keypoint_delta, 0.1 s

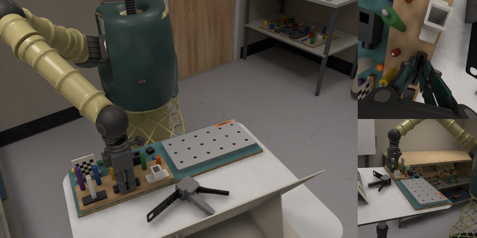R -204 738 700, 0 100 0, 40 -1 -92, 21. Camera 785, -3 59 81, 100 6 0

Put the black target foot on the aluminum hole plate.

R502479500504501490494501512
